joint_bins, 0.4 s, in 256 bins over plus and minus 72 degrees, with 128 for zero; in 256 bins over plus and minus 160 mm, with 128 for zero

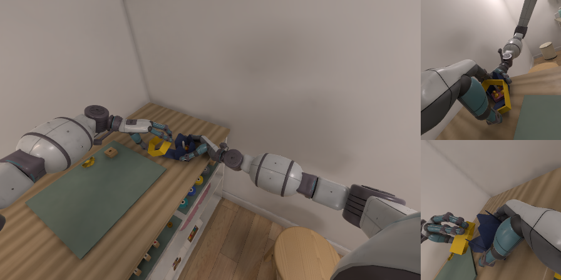R joints 41 46 -44 95 104 -1 29, 754 -149 858, 30 94 -18, 95 -32 -6, 102, tips 21 -6 153, 30 121 155, 6 113 155. L joints 89 22 -78 56 138 -71 -92, 783 -46 909, -13 -46 -88, 25 84 -47, 98, tips 21 0 153, 34 -121 156, 9 -116 155. Torso joints 494. Base. Head -24 44. Camera 182 -33 1465, 66 -29 -70, -41 -91 0

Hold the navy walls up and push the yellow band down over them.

128 128 128 128 128 128 128 214 128 128 128 128 128 128 128 128 128 129 127 129 133 126 132 134 177 128 128 128 128 128 128 128 128 128 128 128 128 128 128 128
